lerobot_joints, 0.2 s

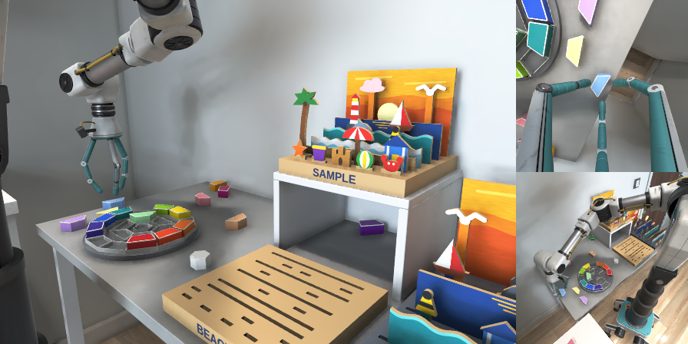R joints 76 -12 -107 68 82 -72 25, 516 229 57, 0 0 -100, 52 85 0, 50, tips 0 -32 199, 27 16 200, -27 16 200. Torso joints 496. Base. Camera -278 -513 346, 91 35 -24, 35 -94 -2
{"j1.pos": 75.8, "j2.pos": -11.8, "j3.pos": -107.4, "j4.pos": 68.0, "j5.pos": 82.1, "j6.pos": -71.8, "j7.pos": 24.7, "grip.pos": 29, "thumb_x.pos": 0.0, "thumb_y.pos": -31.8, "thumb_z.pos": 199.4, "index_x.pos": 27.0, "index_y.pos": 16.0, "index_z.pos": 199.6, "middle_x.pos": -27.1, "middle_y.pos": 15.9, "middle_z.pos": 199.6, "t1.pos": 496.5, "forward.pos": 0.0, "left.pos": 0.0, "turn_left.pos": 0.0}

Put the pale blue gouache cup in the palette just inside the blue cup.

{"j1.pos": 73.9, "j2.pos": -12.7, "j3.pos": -108.2, "j4.pos": 65.0, "j5.pos": 81.4, "j6.pos": -70.6, "j7.pos": 22.7, "grip.pos": 31, "thumb_x.pos": 0.0, "thumb_y.pos": -33.8, "thumb_z.pos": 199.4, "index_x.pos": 28.1, "index_y.pos": 16.5, "index_z.pos": 199.6, "middle_x.pos": -29.1, "middle_y.pos": 16.9, "middle_z.pos": 199.7, "t1.pos": 496.5, "forward.pos": -0.1, "left.pos": 0.2, "turn_left.pos": 0.0}
